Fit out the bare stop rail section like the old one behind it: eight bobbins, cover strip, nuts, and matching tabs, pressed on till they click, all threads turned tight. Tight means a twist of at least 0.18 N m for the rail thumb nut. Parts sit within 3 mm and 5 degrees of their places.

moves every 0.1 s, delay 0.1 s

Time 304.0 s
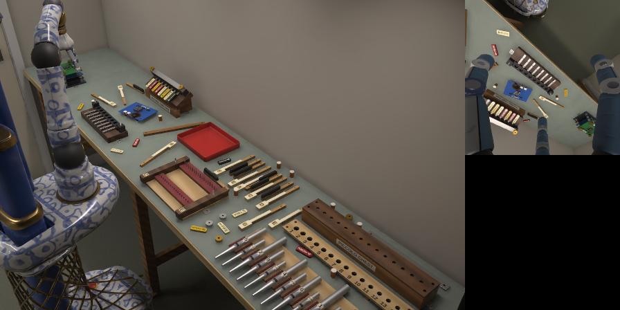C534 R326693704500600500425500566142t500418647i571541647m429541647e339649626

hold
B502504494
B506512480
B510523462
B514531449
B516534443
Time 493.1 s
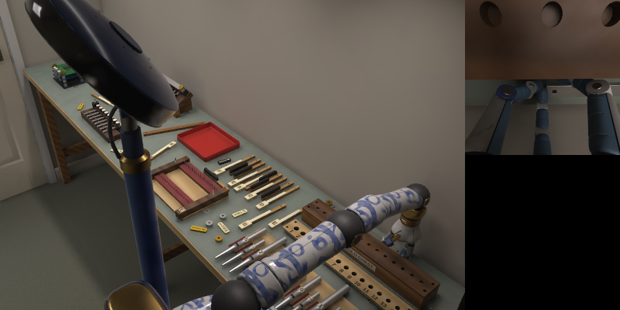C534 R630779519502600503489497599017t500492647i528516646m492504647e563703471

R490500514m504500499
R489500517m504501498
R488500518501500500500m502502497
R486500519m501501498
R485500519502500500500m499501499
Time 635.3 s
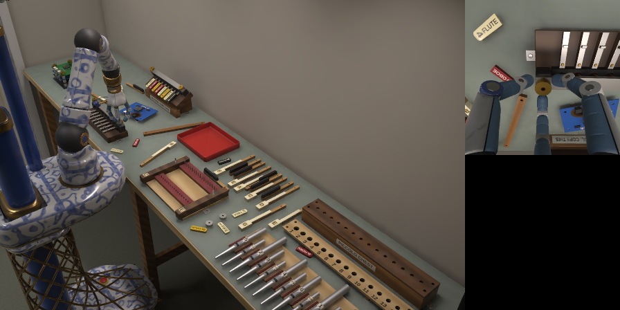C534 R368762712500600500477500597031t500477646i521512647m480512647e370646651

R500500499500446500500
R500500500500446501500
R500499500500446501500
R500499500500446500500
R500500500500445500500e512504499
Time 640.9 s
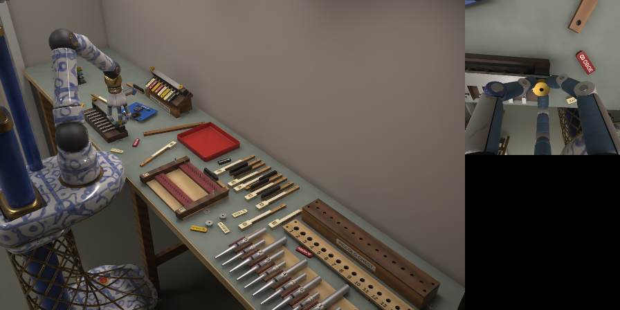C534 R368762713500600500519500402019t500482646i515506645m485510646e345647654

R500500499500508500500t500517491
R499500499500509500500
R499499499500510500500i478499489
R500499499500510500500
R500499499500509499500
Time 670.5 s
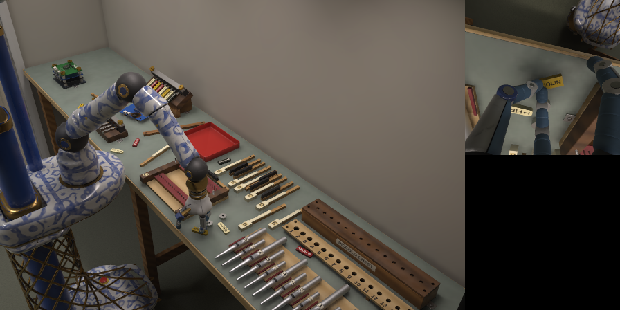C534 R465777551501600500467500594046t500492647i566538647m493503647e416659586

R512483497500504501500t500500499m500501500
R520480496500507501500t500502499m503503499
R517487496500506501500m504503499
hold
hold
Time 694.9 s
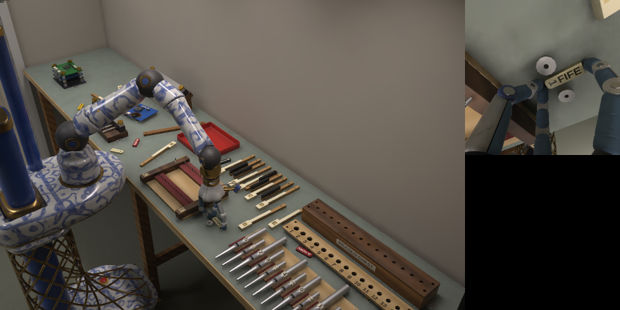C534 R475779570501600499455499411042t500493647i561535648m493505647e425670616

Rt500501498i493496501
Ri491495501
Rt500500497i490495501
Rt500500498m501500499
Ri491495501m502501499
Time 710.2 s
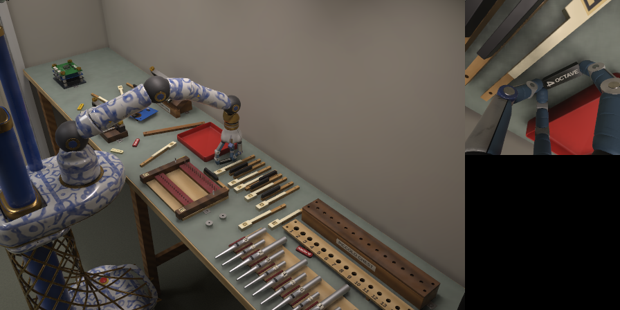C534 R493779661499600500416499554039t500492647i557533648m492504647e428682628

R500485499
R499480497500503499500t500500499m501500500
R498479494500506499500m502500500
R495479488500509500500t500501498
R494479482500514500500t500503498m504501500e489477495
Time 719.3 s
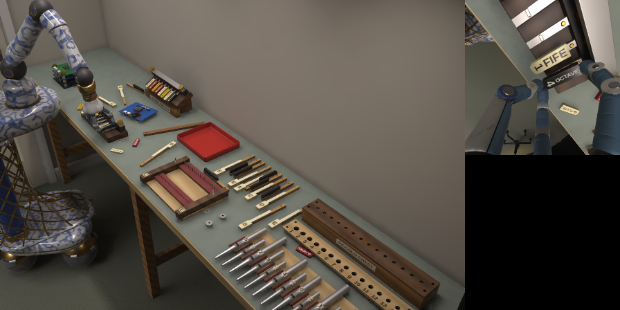C534 R343767705508600501592493460039t500492647i557533648m493505647e297646743

R499502499
R500504500
R500504500
R500503500
R500502500
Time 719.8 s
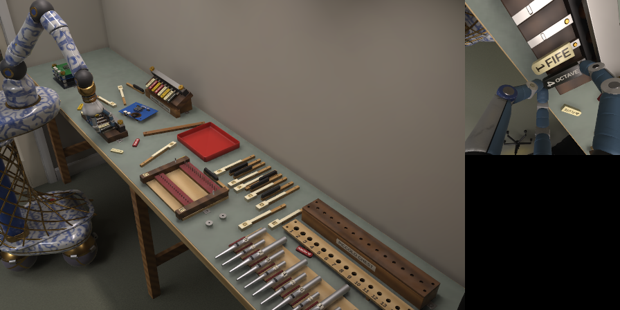C534 R343769705508600501592493460039t500492647i557533648m493505647e297647742

hold
hold
hold
Rt500493499i502501500m494503500
Ri504502500
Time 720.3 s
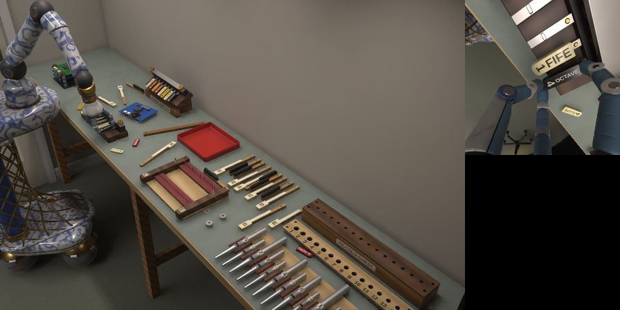C534 R343769705508600501591493460039t500492647i557533648m493505647e298647742

Rt500493499i505502500
Rt500492499i503502500m495504500
Rt500493501i500500499m495503500
Rt500496501i498499499
Rm498501500
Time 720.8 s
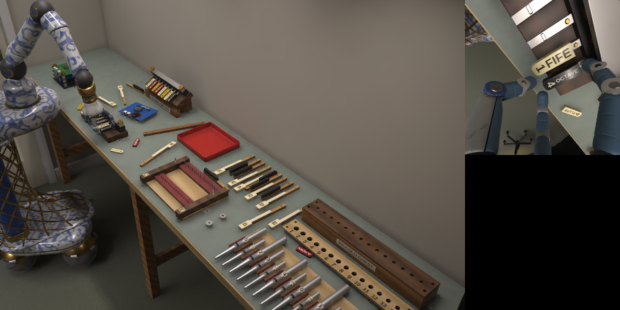C534 R343769705508600501592493460055t500481646i560535647m485509647e298647742

hold
Ri501500500
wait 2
R500490500
R502481498500496500500
R510482492499483500500
R518489485498469501500
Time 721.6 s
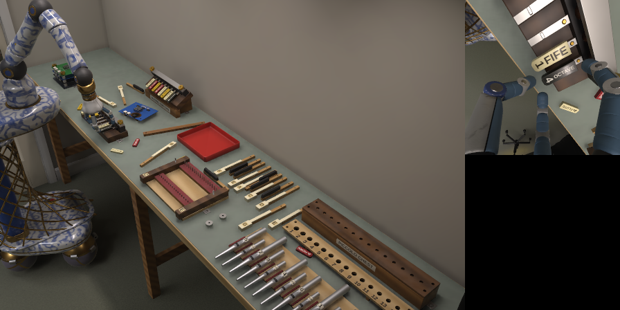C534 R343765705508600501592493463056t500480646i560534647m484510647e295646743

R524494481497458501500
R526497480497454501500
R526498479497453501500
R526499478498452501500e514517480
R526500478498452501500
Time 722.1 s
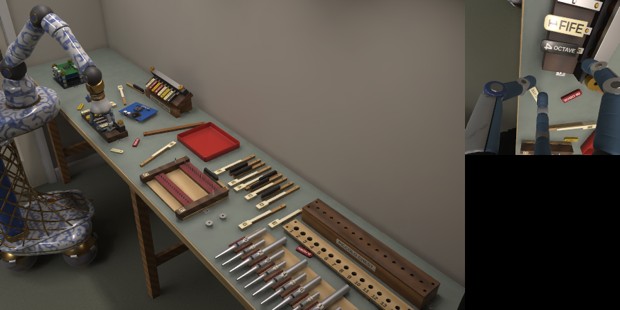C534 R355761694504600501593496537056t500480646i560534647m484510647e300651734

R527501479498452501500
R526502479499453501500
R525504479499453501500
R524507481499456500500
R521510484500462500500
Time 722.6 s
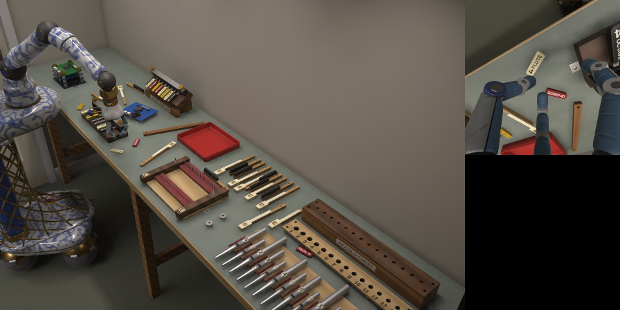C534 R369762682500600501527499596056t500480646i560534647m484510647e308664721

R513514489500475500500
R506515494500488500500
R502509499500495500500
hold
R500500500
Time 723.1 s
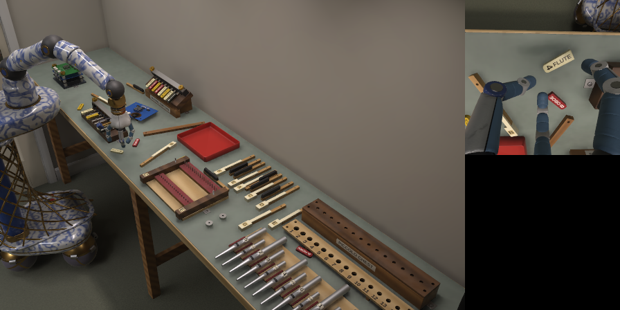C534 R376768677499600501486499599056t500480646i560534647m484510647e312675714

hold
Rt500508500i506504499m508495499
Rt500512500m509494499
hold
Ri502501500
Rm502499500
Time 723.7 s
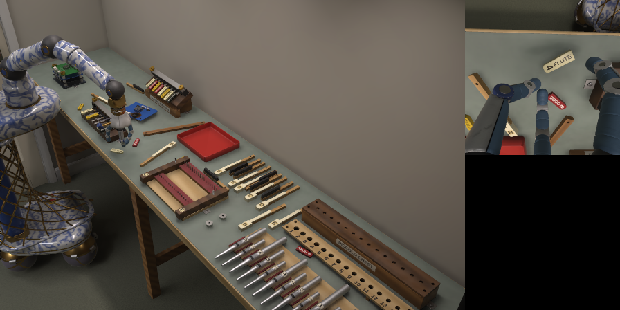C534 R376768677499600501486499599048t500490647i565538646m491505647e312675714

R500500500
hold
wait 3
R499508499499500499500
R498516498499501499500
R497520497
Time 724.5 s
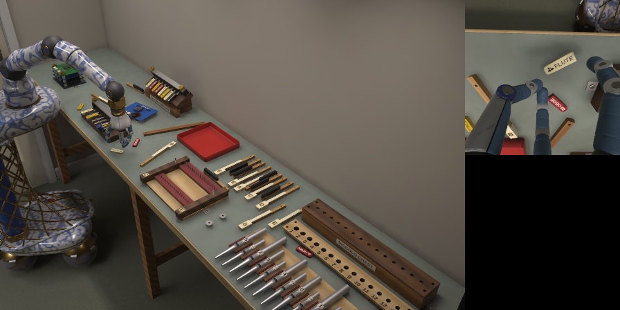C534 R375771677500600500486500599046t500492647i566538646m492504647e312675714

R497519497
R498514499
R499509500
R500504500
hold
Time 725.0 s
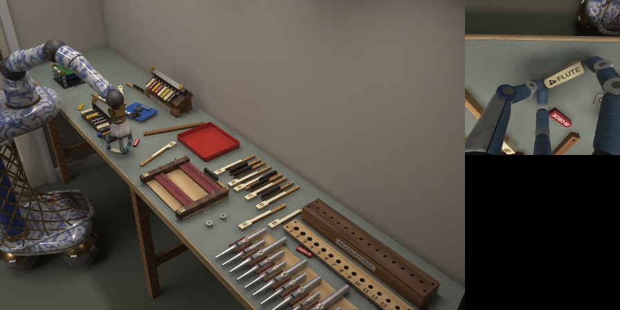C534 R374779676500600500487500599046t500492647i566538646m492504647e313678713

R500500500
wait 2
Rm501499500
R500501500
R500502500m502498499
R500500500m502498499
hold
Rm501499499
Rm500499500
Rm499500500
Rm499500500
Ri496497500m500500499
Ri489494502m501500500
Rm501500500
Ri490494501
Ri490494501m501499500
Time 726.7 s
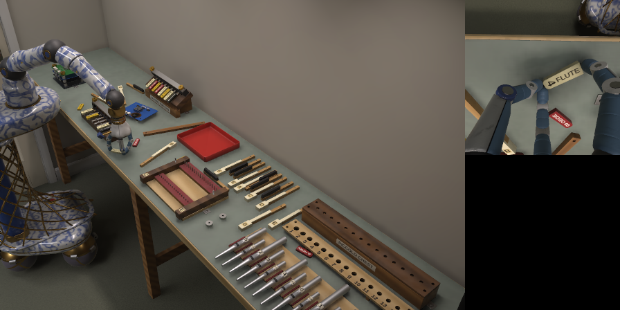C534 R375779676500600500487500599041t500492647i559534648m493505647e313679713

Ri487492502
Ri486492502
Rt500502499m502499499
Rt500503499m504500499
Rt500505499m505501499
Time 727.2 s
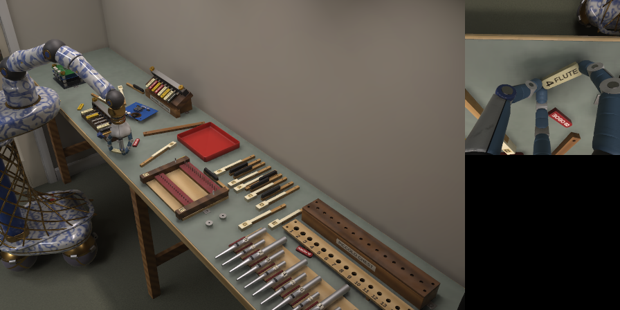C534 R375779676500600500487500599039t500491647i556533648m492503647e313679713

hold
hold
hold
R499493501
R498484501500501500500
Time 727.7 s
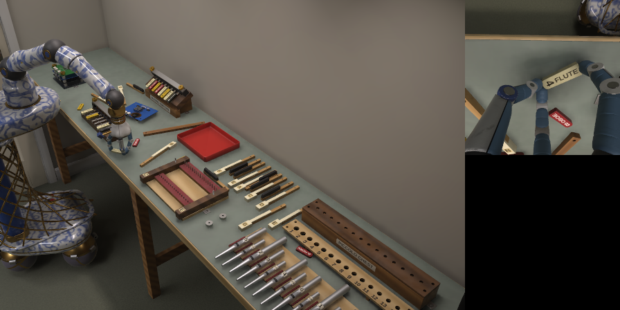C534 R375779676500600500487500599039t500492648i556533648m492504648e313679713

R497478503500504500500
R494478506500508500500
R489478511500514499500
R485478516500520499500
R480481521500527499500
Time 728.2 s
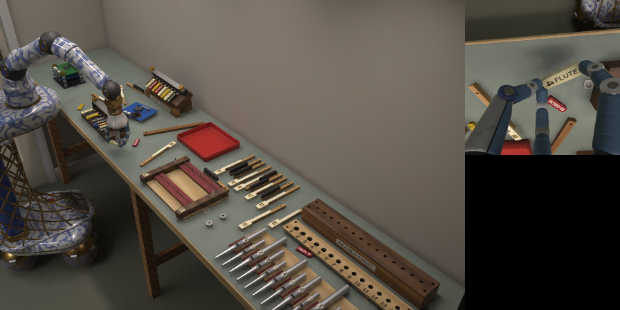C534 R372768679501600500500500600039t500492648i556533648m492504648e309669716

R475485525501533499500
R470489529502538499500
R468492531502541499500
R466495534502544499500
R464498536503546499500
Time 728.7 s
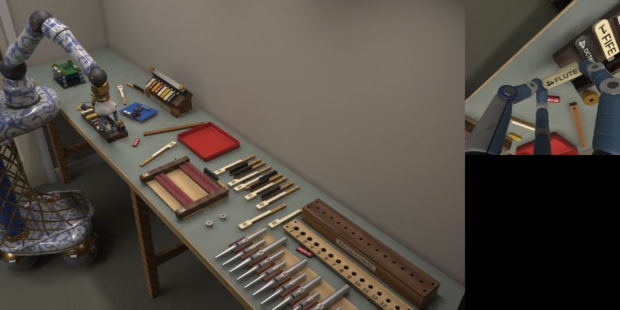C534 R358761693504600500560497580039t500492648i556533648m492504648e299651730

R465500535504546499500
R465501534504545500500
R468501532504542500500
R471502529503539499500
R473504526503535499500
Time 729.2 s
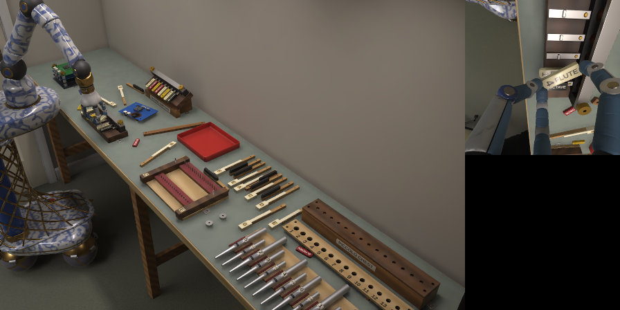C534 R339761713508600501599492506039t500492648i556533648m492504648e287640743

R477506523504530500500
R486511514503518500500
R494514505501508500500
R498509501
hold
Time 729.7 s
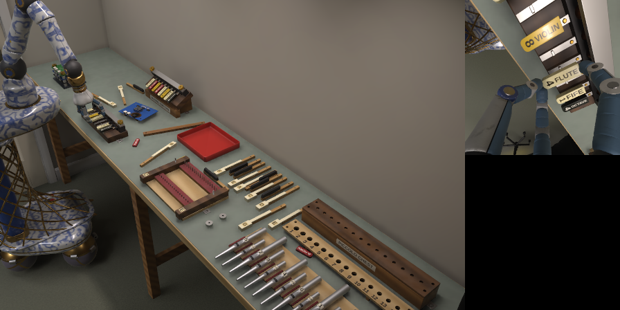C534 R329766722510599502592491462039t500492648i556533648m492504648e283638748

R500500500
hold
hold
R501501501
R501502501
R501503500
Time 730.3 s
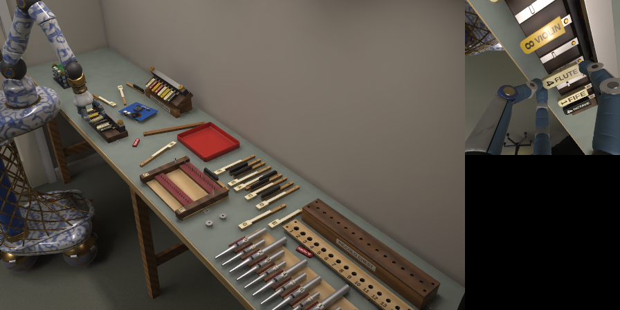C534 R329767723510599502592491462039t500492648i556533648m492504648e284638748

R501503500
R500503500
R500503500
R500503500
R500503500
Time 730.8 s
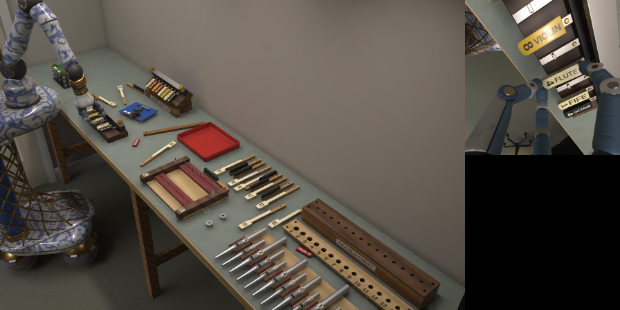C534 R330768723510599502592491462039t500492648i556533648m492504648e286639747

hold
hold
hold
Rt500493499i503502500m494503500
Ri504502500
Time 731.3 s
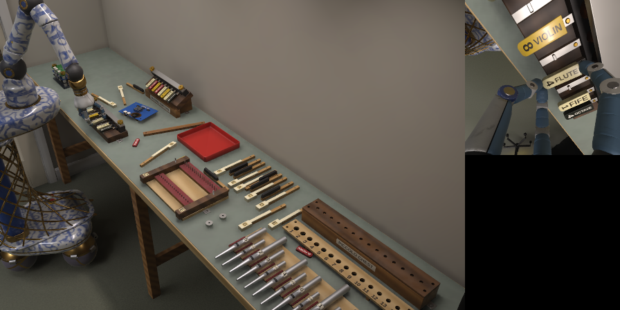C534 R330769723510599502592491462039t500492648i556533648m492504648e286639747

Rt500493499i505503500
Rt500491500i503501500m494504500
Rt500494500i500500499
Rt500497501
Rt500501500
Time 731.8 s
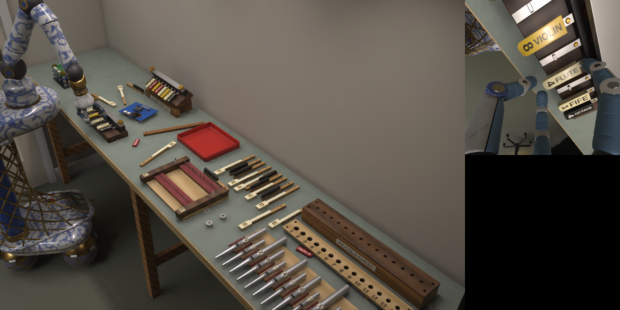C534 R330769723510599502592491462055t500481647i561535648m485508647e286639747

Rt500501500i500500499
hold
Rm500501499
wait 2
R500489500
R499479502500498500500
R496474509499486501500
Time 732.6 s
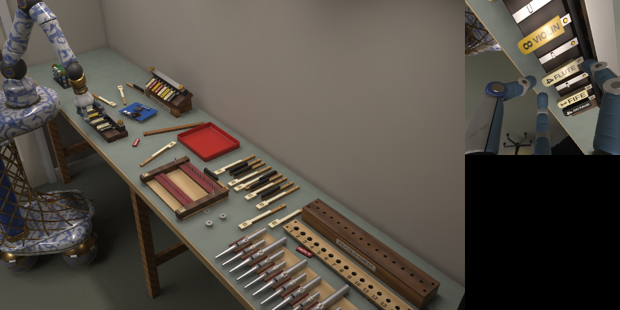C534 R330766723510599502592491462055t500481647i560535647m484510646e285638748

R494475517497473501500
R491480523496462500500
R488486528496453501500
R488491530496450501500
R488494530496450501500
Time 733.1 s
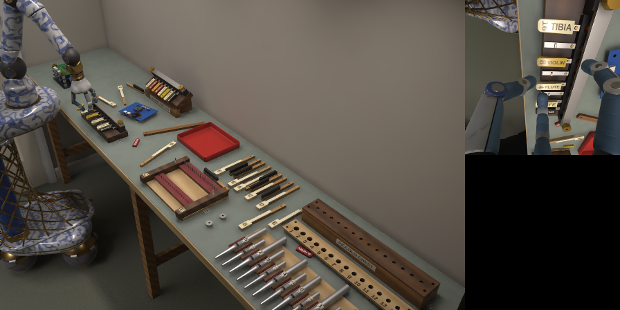C534 R325755734508600501596492527055t500481647i560535647m484510646e270632750

R488496530496451501500
R488498530496450501500
R491499530497451501500
R494499530497452502500
R495499531497451502500
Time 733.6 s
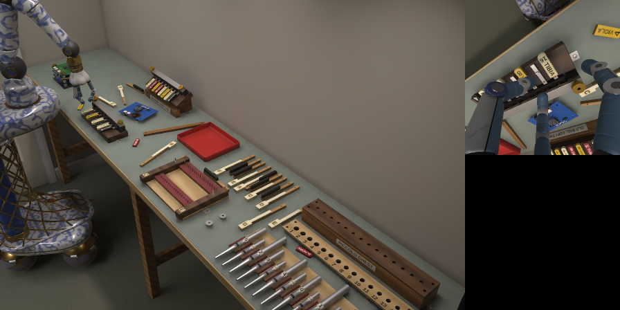C534 R320754751506600500534498594055t500481647i560535647m484510646e262630752

R494500531498450501500
R492500531499450501500
R491500532498450502500
R489501532498450502500
R488503532499450501500
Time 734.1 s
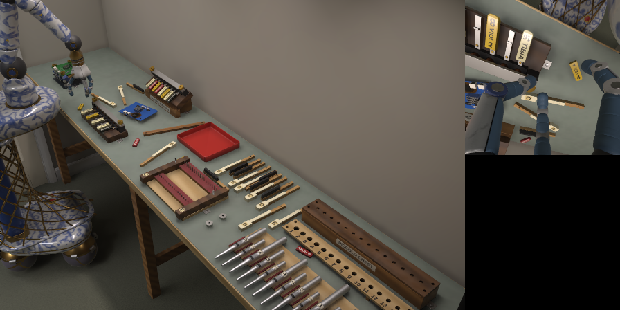C534 R316754768503600499443503582055t500481647i560535647m484510646e261630755

R487504531499451501500
R486505530499451502500
R484508530500450502500
R484511528500451502500
R483517523500457502500
